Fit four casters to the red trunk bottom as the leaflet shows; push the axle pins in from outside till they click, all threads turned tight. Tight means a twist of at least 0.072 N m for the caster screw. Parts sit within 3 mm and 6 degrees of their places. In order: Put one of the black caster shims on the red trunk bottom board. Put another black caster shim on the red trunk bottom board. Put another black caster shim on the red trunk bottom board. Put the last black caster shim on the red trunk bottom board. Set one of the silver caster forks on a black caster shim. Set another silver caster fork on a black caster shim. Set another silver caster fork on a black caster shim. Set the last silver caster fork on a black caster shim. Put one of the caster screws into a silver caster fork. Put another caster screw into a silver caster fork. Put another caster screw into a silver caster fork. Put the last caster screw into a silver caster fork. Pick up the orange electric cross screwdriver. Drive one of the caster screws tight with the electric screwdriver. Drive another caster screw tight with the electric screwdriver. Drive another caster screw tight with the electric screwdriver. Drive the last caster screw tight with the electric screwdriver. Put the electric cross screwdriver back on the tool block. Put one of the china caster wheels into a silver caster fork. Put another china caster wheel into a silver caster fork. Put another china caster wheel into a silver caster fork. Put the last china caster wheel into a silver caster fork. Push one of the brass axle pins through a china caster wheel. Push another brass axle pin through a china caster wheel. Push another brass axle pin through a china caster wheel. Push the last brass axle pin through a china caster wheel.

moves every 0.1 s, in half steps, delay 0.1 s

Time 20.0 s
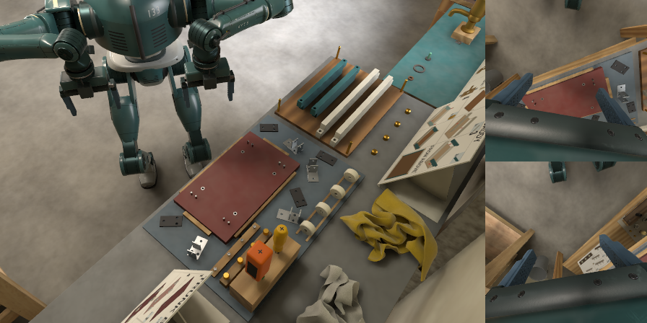C554 R399703439500600500597500523110e327660452 L480698442501600500597499523110e526653501

hold
R500496500 L500496500
R500486500e500486500 L500486500e500486500
R500472500e500472500 L500472500e500472500
R500462500e500462500 L500462500e500462500
R500452500e502458500 L500452500e498458500
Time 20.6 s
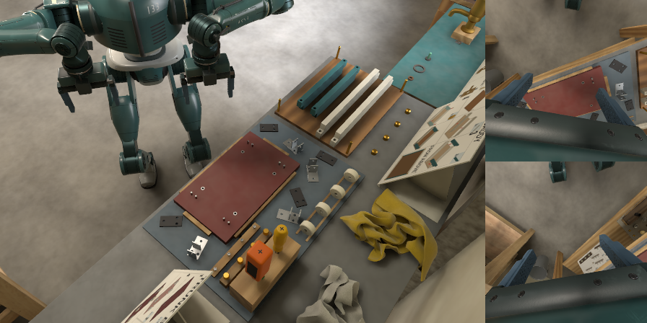C554 R399698439500600500597500523110e327657452 L480693442501600500597499523110e526650501

R500452500e502456500 L500452500e498458500
R500458500e500458500 L500458500e500458500
R500458500e500458500 L500458500e500458500
R500458500e500458500 L500458500e500458500
R500460500e500460500 L500460500e500460500
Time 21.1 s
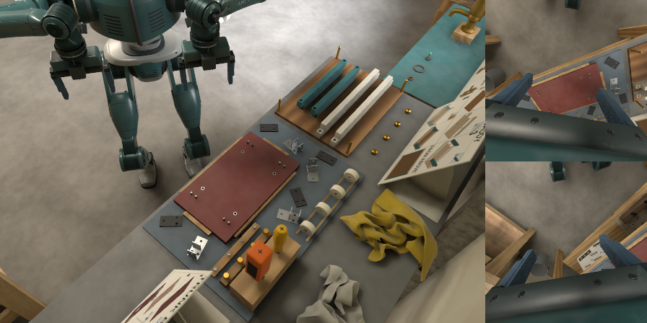C554 R399686439500600500597500523110e327645452 L480680442501600500597499523110e526639501

R500462500e500460500 L500462500e500460500
R500462500e500460500 L500462500e500460500
R500460500e500460500 L500460500e500460500
R500460500e500462500 L500460500e500460500
R500462500e500462500 L500462500e500462500
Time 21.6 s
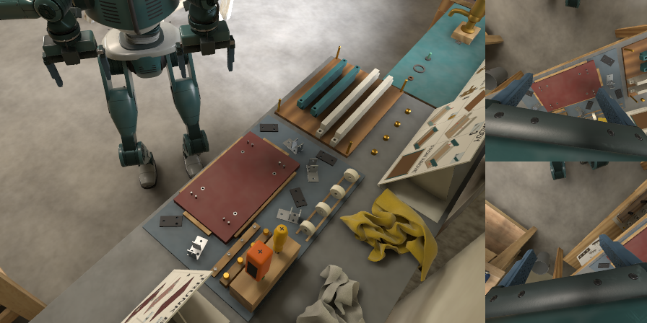C554 R399675439500600500597500523110e327634452 L480669442501600500597499523110e526627501

R500464500e500462500 L500464500e500462500
R500468500e498464500 L500468500e502464500
R500480500e498472498 L500480500e504472500
hold
hold
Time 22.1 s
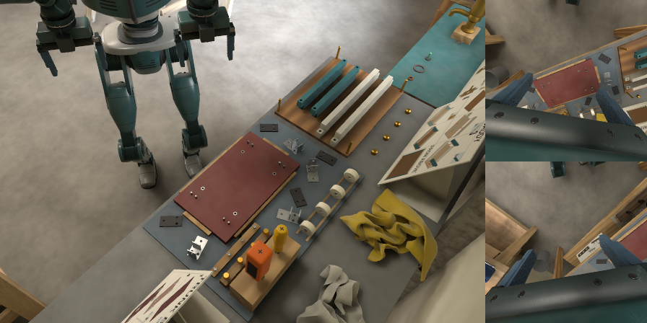C554 R399667439500600500597500523110e327624452 L479662442501600500597499523110e526618501

hold
L500496500
hold
R502506508 L494506510
R503532530 L476530539
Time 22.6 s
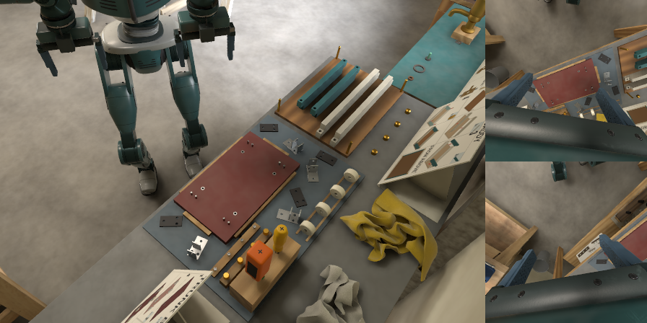C554 R399667439500600500597500523110e327624452 L479662443501600500597499523110e526617501

R504556552 L459552566
R506564558 L453560576
R504558552500498500500 L453560578e512508510
R503532528 L455558574502500502500e506504506
L459552566
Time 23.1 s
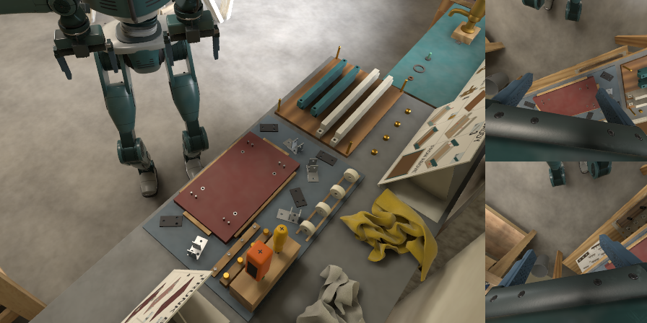C554 R401681452500600500597500524110e326628451 L468676461501600499597499523110e530620504

R500500500 L476530539
hold
hold
hold
hold
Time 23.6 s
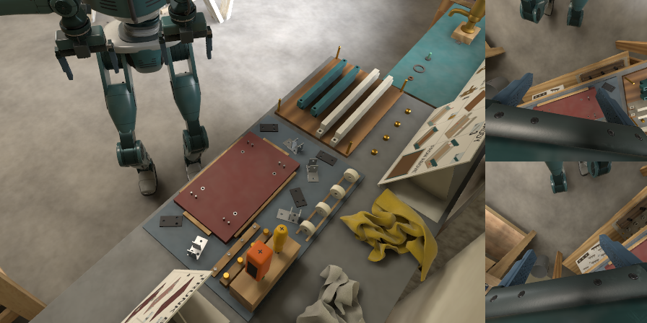C554 R401682452500600500597500524110e326629451 L464682468500600500597500523110e530621504

B501500501
B507498507
B517495518
B528492530
B538490540
B546488548
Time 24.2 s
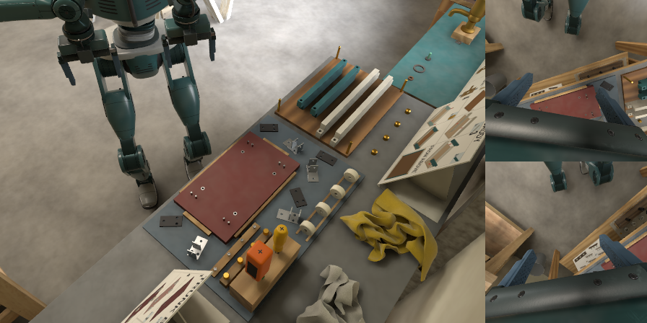C554 R405681445500600500596500529110e331629440 L467681464500600500596500528110e532621503

B553487556
B559486562
B562486565
B564485568
B563485567
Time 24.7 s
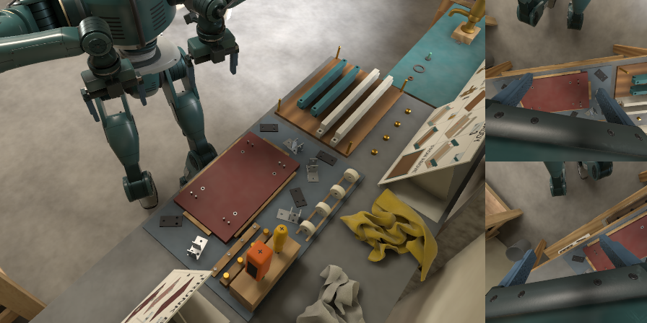C554 R428682415500600500587500549110e357629394 L485681447500600500588500548110e540621499

B561486565
B557487561
B552488555
B544489547
B536491538
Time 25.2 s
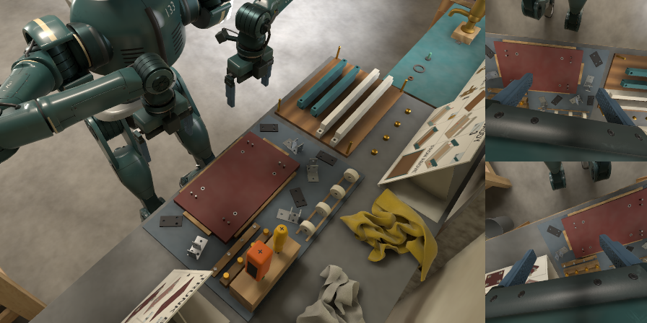C554 R461682389500600500573500568110e396629352 L509682433500600500574500568110e549621497

B526493528
B516495517
hold
hold
hold
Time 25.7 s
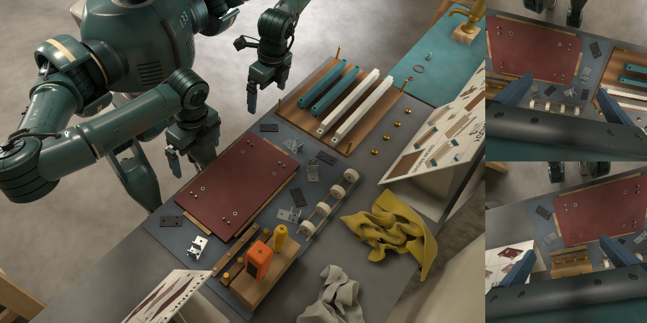C554 R475682381500600500567500575110e414629338 L518682429500600500567500574110e552621497

hold
hold
R500500500
hold
hold
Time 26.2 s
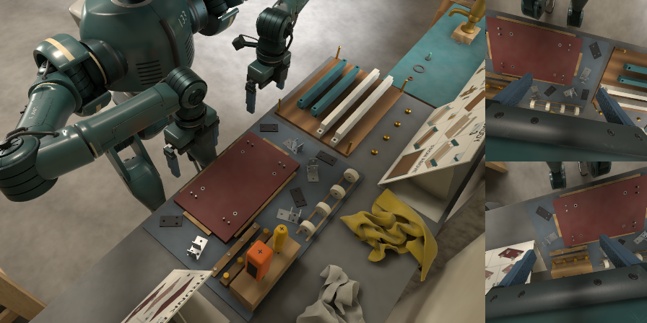C554 R474682381500600500567500574110e414629338 L518681430500600500567500574110e552621497

R498508498500498500460 L504502506
R484544493500484500460 L529518535
R468582487500468500460 L553534568
R463600485500462500460 L563540583
R463604485500462500460e462554489 L565540583500498500500
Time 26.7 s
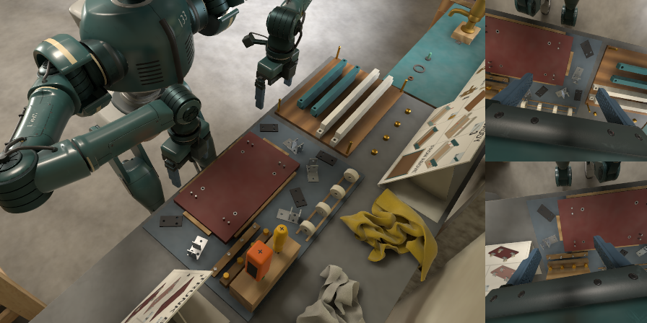C554 R470694379500600500554500584087e411635336 L526686440500600500567500574110e553626507

R463602485500462500464e462544493 L565540581
R463602483500460500500 L565540583
R463600483500462500500 L565538583
R463602485500462500500 L561536576500498498500
R463602485500462500500 L538524550
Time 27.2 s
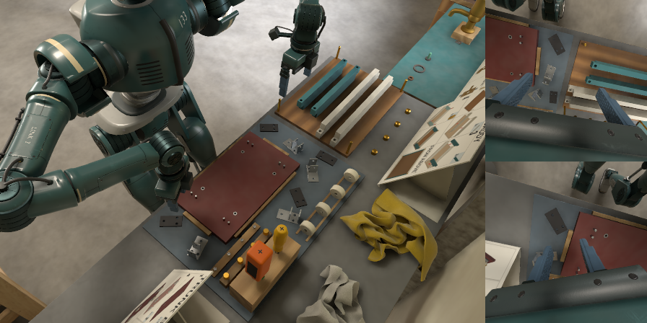C554 R459722375500600500520500598046e400649334 L544697463500600500566500575110e547641536

R465594485500464500500 L513508517500500500500
R476558489500478498500
hold
hold
R502498500
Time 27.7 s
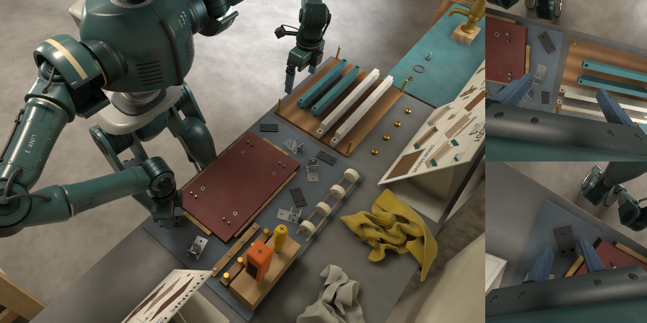C554 R453738373500600500499500600046e394657335 L547699467500600500566500575110e543645542

L500500500
hold
R500504500
R500512498498500502500
R498520498
R498524500
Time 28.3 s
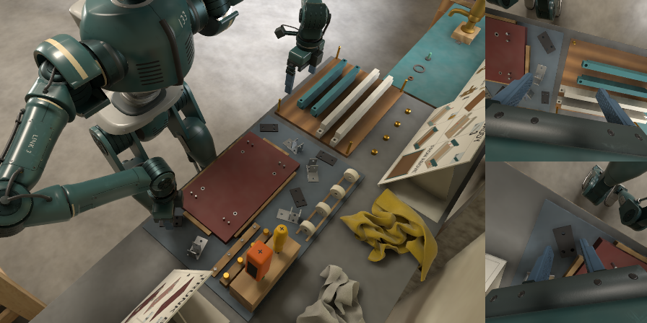C554 R453740372500600500499500600046e395657335 L547699467500600500566500575110e543645542

R500518500e508504500
R500508500e508498500
hold
R500500500
R500500500502500500477
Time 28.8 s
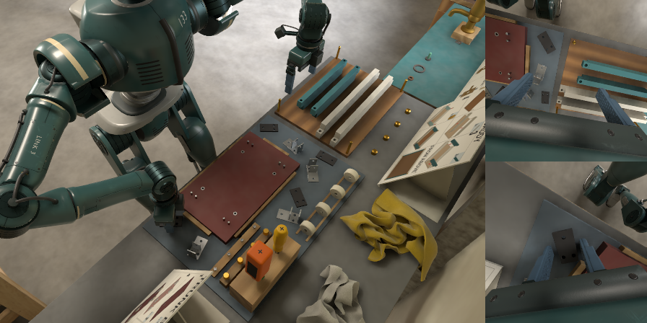C554 R453743372499600499499501600046e397658335 L547699467500600500566500575110e543645542

hold
hold
hold
hold
hold
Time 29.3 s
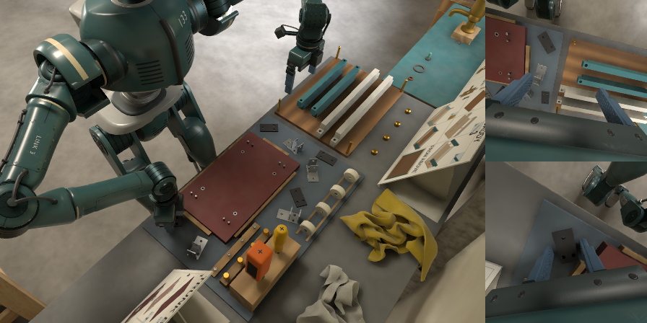C554 R453743372499600500499500600042e396658335 L547699467500600500566500575110e543645542

hold
hold
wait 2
R500486500500500500490
R502472502498502500500
R511460514498512500500
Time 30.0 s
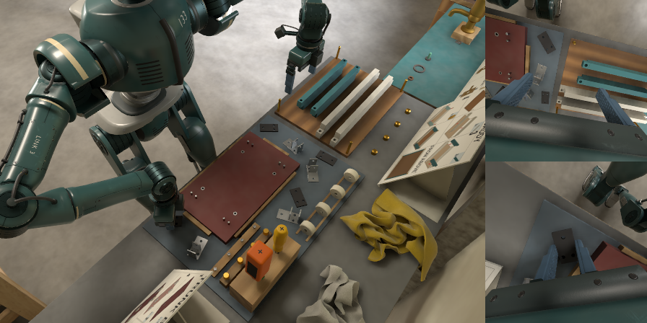C554 R453742372499600500499500600031e396658335 L547699467500600500566500575110e543645542

R523454527500526500500
R523466527500540500500
R517484521500552500500
R513494517502560500500
R513496517502564500500
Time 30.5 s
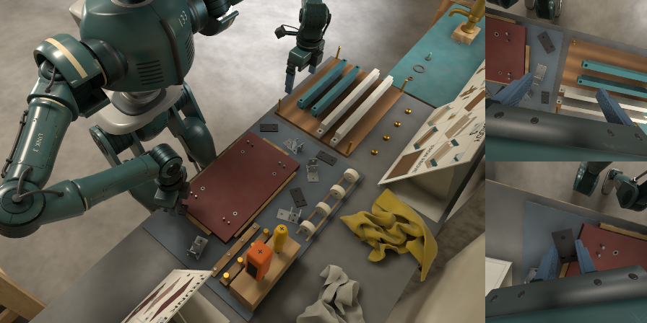C554 R458733377499600499528501596031e401656334 L547699467500600500566500575110e543645542

R513496517500566500500e524504501
R513498515500568500500
R513498515500568500500
R513500515500568500500
R511500514500568500500
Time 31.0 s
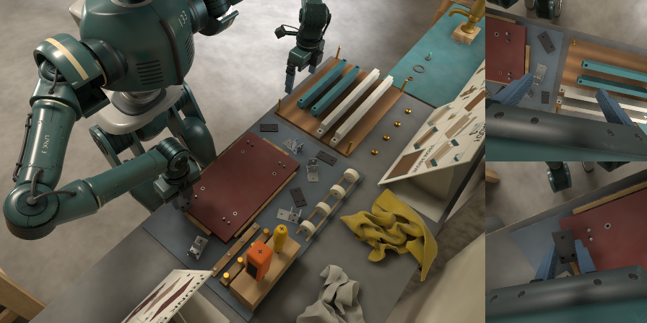C554 R461732382499600500579501561031e407659335 L547699467500600500566500575110e543645542

R511500514500568498500
R511500514500568498500
R511500514500568500500
R511500514500568500500e522510505
R513500515500568500500e522510505
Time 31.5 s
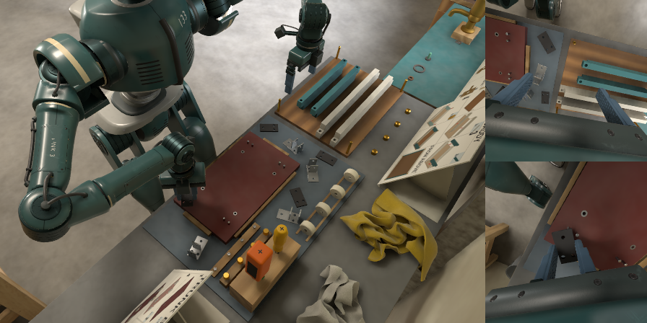C554 R465732386500600500600500501031e411663336 L547699467500600500566500575110e543645542

R511500514500564500500e518512505
R511502514500562500500
R512504512500556500500
R510506512500548500500
R506506508500528500500
